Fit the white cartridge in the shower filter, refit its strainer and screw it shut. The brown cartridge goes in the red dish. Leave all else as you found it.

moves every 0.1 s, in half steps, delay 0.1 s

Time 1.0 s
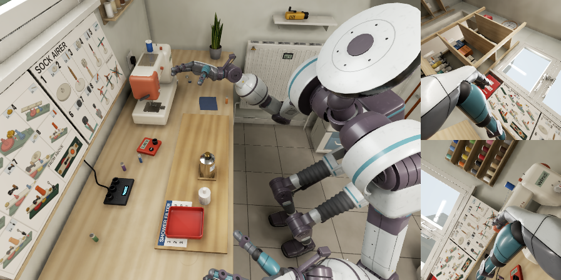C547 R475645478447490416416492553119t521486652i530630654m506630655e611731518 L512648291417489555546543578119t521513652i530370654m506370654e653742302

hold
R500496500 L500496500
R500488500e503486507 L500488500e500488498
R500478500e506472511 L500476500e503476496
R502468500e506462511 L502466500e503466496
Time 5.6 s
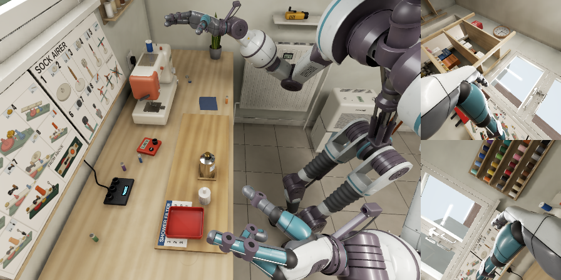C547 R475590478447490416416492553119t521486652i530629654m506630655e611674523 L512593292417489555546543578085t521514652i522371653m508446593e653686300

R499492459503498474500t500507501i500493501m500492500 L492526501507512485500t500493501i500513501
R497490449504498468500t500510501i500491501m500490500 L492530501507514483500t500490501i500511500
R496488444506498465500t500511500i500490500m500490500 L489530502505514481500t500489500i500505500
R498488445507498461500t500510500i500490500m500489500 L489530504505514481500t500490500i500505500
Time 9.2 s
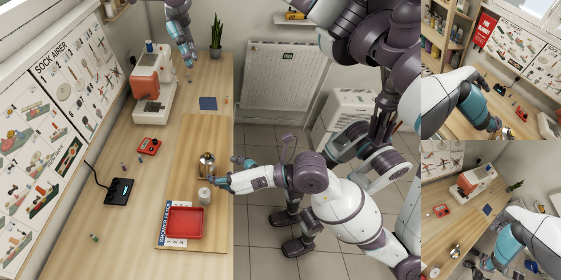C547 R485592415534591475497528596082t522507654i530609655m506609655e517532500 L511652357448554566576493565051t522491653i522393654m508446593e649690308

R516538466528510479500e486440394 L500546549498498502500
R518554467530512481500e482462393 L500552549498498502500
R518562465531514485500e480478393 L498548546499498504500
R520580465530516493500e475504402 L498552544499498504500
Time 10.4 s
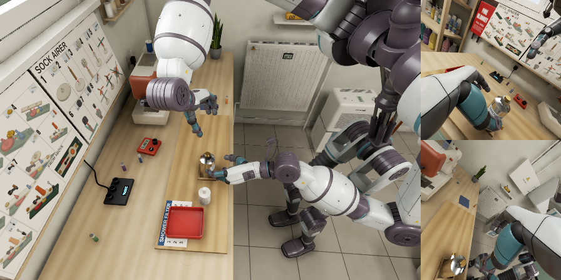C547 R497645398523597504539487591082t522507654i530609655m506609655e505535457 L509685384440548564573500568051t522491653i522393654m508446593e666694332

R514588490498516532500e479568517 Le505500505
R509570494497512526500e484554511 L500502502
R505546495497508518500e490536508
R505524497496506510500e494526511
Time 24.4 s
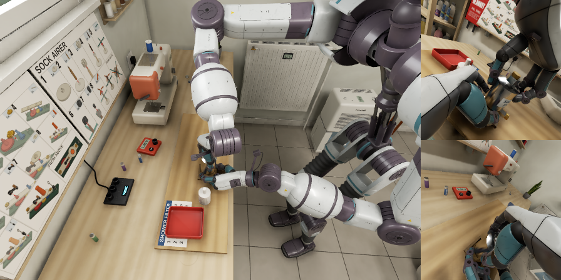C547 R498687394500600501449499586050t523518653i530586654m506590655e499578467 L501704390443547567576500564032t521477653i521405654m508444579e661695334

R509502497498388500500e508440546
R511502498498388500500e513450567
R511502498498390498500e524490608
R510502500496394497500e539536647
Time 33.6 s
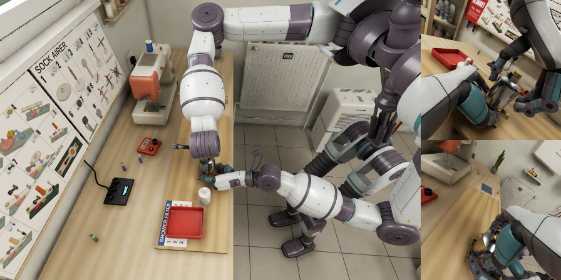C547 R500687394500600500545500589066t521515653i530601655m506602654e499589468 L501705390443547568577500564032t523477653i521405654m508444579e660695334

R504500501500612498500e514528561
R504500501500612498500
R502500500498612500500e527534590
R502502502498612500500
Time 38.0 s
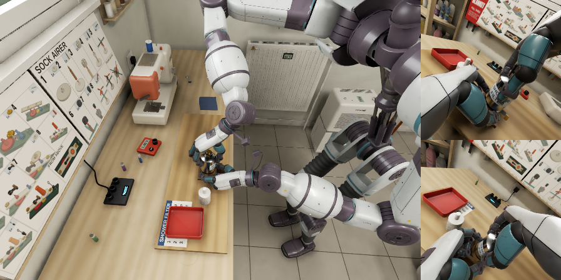C547 R499687393499600502404500473049t521518653i530586654m506589655e507574498 L501704390443547568577500564032t521477653i522405654m508444579e660695334

R504496501496480497500e520518546
R504494503
Re506506513 Lt505466491
Rt503534493i499479494m501485495
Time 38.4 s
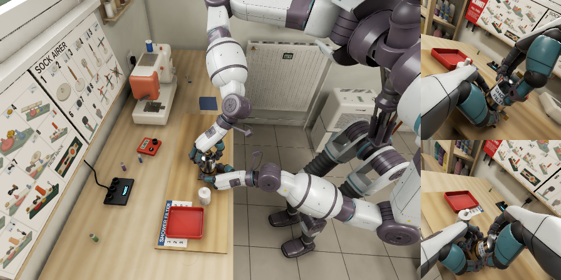C547 R500686393500600501408500460050t519518653i530586654m506590655e509577504 L501704390443547568577500564032t521477653i521405654m508444579e660695334

hold
R500498498
R500492500 Lt502479496i503519497
R500478500 Lt500496500i500503500
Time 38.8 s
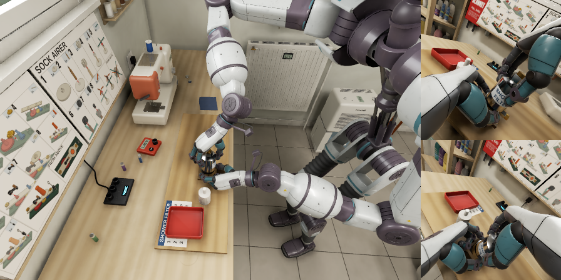C547 R500686393500600500408500460050t519518653i530586654m506589655e509577505 L501704390443547568577500564032t522477653i521405654m508444579e660695334

R502458500 Lt500501500i500499500
R502440500
R499428504 Lt500500499
R495424517e521446532 Lt500501500i501500500
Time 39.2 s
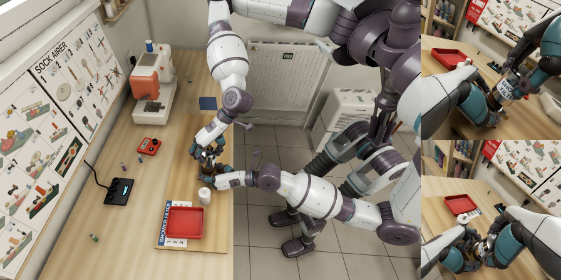C547 R500676393500600500408500460050t519517653i530586654m506589655e511570508 L501704390443547568577500564036t522480653i521403654m508444579e660695334

R491436539t504534493 Lt500503500i500497500
R481464572e555498589 Lt500509500i500492500m500501506
R477490595e572526608 L502496500t500510500i500489500m500502509
R476500603 L502482498t500508500i500491500m500502509
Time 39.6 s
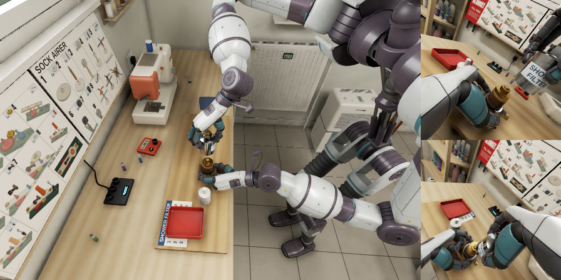C547 R497665404500600501408500460050t521517653i530586654m506589655e522568525 L501705389443547568577500564044t522486653i521397655m508445582e660695333

R476496589e576522588 L505468495496498497500i500496500m500500507
R485500564e560530563 L510466490491498492500i500501500m500499505
R491500539 L508464489489498492500t500495500i500504500
R493500515 L506468491490498490500i500505500m500500502e482500489
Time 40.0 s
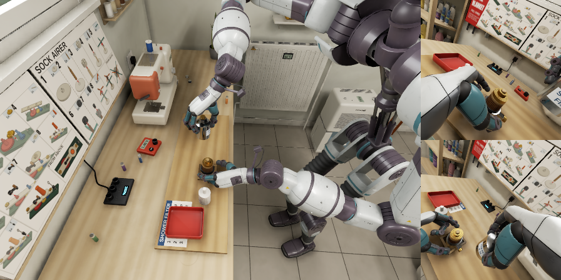C547 R493665421500600500408500460050t521517653i530586654m506589655e535572540 L503698388444551565576500565052t522491653i521392655m508446592e659695332

R497502504 L505480495492498490500t500495500i500505500
L500488498t500495500i500506500m500500499
Lt500501500i500501500m500499500
Lt500498500i500503500m500500501
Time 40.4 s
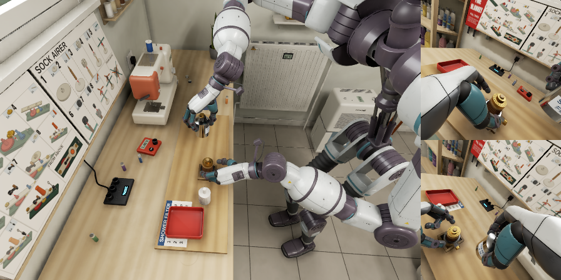C547 R493665422500600500408500460050t521517653i530586654m506589655e536572540 L503694387446557562575500566042t522485653i521399655m508446592e657695331

Lt500501500i500499500m500500501
L498500502t500498500i500503500
L492502511t500499500i500501500
Rt504535493 L487504518t500492500i501508500m500500498
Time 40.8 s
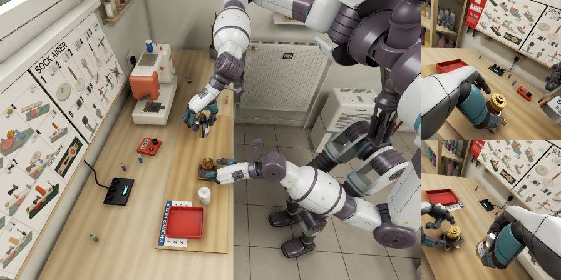C547 R493665422500600500408500460050t521517653i530586654m506589655e536572540 L503694388446557562575500566041t522484653i521401655m508446593e656695332

L486504520t500498500i500502500m500500499e478502498
L489504516498502500500t500497500i500503500e478500486
Lt499501500i499499500m500500501e487500492
hold
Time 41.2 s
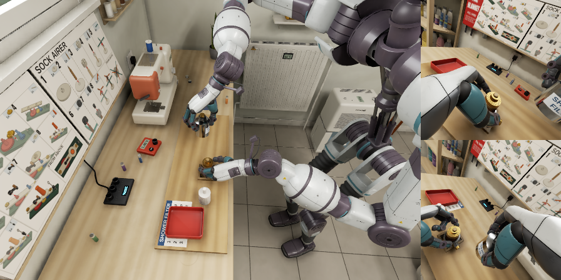C547 R493665422500600500408500460049t522517653i530586654m506589655e536572540 L500695391446557562576500565035t522480653i522405655m508446592e653695332

Li500499500
Lt500497500i500503500
Lt501494500i501507500
Lt501491500i501510500
Lt500489500i501511500
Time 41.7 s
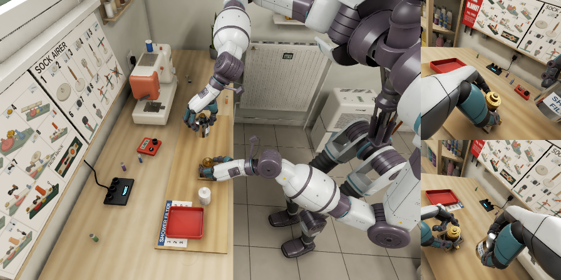C547 R493665422500600500408500460049t522517653i530586654m506589655e536572540 L500695391446557562576500565030t521477653i522408655m508446593e652695332

L500500500t500500499i500501500
Lt500494498i501508498m500500498
Lt501485497i502516496m500501496
Lt502479495i503521494
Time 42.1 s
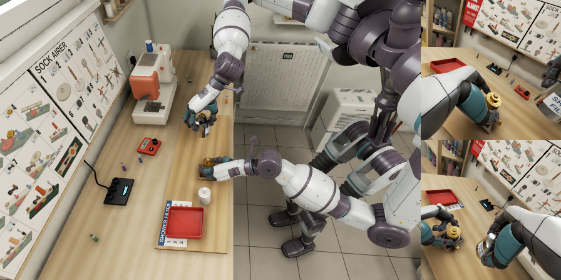C547 R493665422500600500408500460049t522517653i530586654m506589655e536572540 L500695391446557562576500565024t522473653i522412655m508446592e652696332

Li503520495m500500496
Lt502477495i504523495m500500496
Lm500500496
Li503523494m500500496
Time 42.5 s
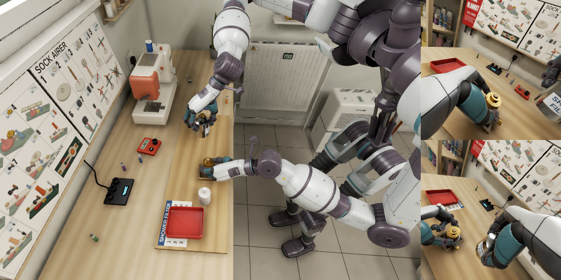C547 R493665422500600500408500460049t522517653i530586654m506589655e536572540 L500695391446557562576500565022t522472653i523413655m509446586e652696332

Lm500500496
L500494500
L500482500m500499497
L500466500
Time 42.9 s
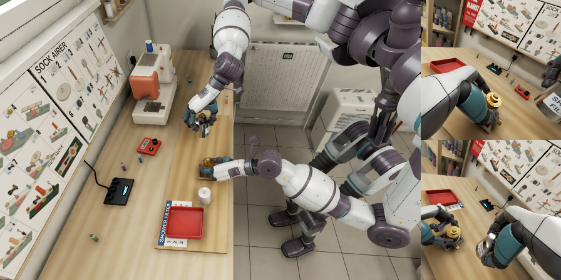C547 R493665422500600500408500460049t522517653i530586654m506589655e536572540 L500694391446557562576500565022t521472653i522413655m509446582e652696332

L502450500e482500497
L500436498m500499498e477500494
L499426496e461498479
L496426487500498500500e456498474
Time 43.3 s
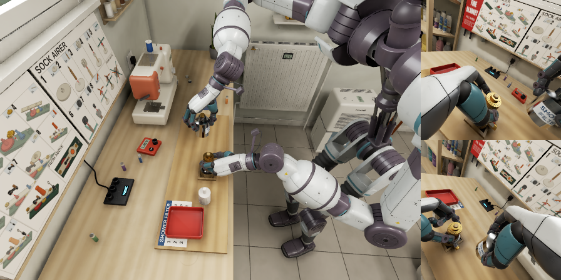C547 R493665422500600500408500460049t522517653i530586654m506589655e536572540 L500683391446557562576500565023t521472653i522413655m509444579e646695330

L490432466500494500500e460496475
L481446444500492500500e468496476
L473468422500490500500e479494468
L471490410500488500500e490492464
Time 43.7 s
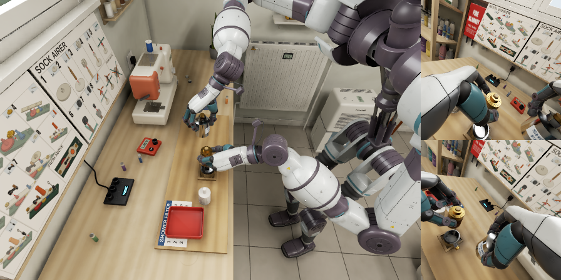C547 R493665422500600500408500460049t522517653i530586654m506589655e536572540 L497670382443557559573500569023t521472653i522413655m509444578e639694324

L468498403500486500500e492492462
Rt501535492 L468500403500486500500e494492466
L468500405500486500500e493492468
L468500407500486500500e491490470
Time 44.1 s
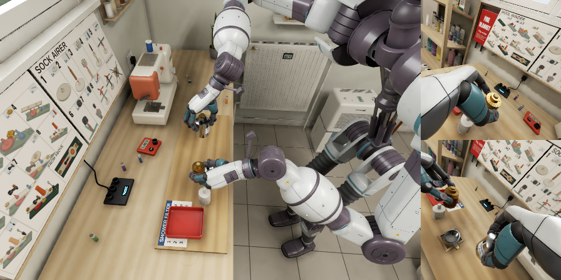C547 R493665422500600500408500460049t522517653i530586654m506589655e536572540 L491669364439557555567500575023t521472653i522413655m509444578e638693318

L470502405500484500500e493492472
L473512412500486500500
L476532429500488500500
L483550448498492502500
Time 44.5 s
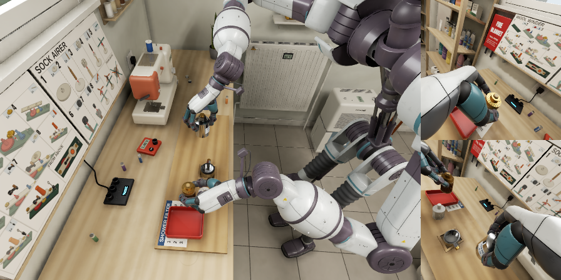C547 R493665422500600500408500460049t521517653i530586654m506589655e536572540 L484671342433557548558499581023t521472653i522413655m509444578e637691311

L493562472498494502500e524502504
L498562489
L500552498
L500536500
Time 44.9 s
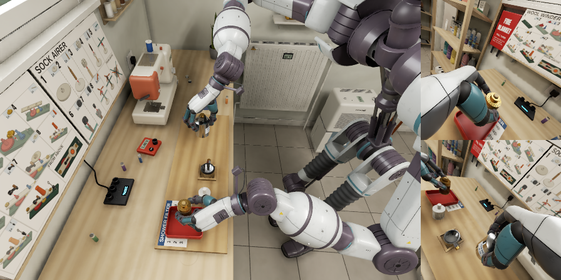C547 R493665422500600500408500460049t521517653i530586654m506589655e536572540 L482684336431557545555500583023t521472653i522413655m509444578e642691313

L500516502
hold
hold
L498512498t503477494
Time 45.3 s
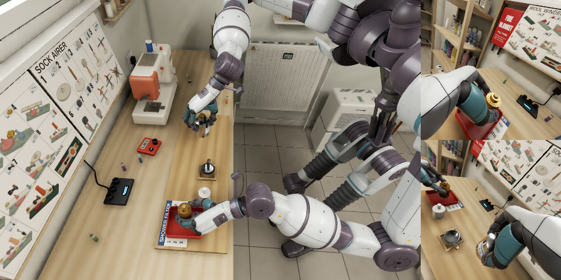C547 R493665422500600500408500460049t521517653i530586654m506589655e536572540 L482687336431557545555501583023t521472653i522413655m509444578e642692314

L496526497
L496534497
L498534500
L502528500
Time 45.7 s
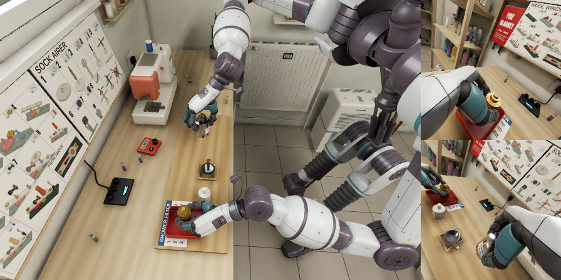C547 R493665422500600500408500460049t521517653i530586654m506589655e536572540 L481693336431557545555501583023t521472653i522413655m509444578e643692315

L502520500t502483496i502517496
L500512500t501494499i501506499e501498494
L500504500t500501500i500499500e499496492
Le501498496
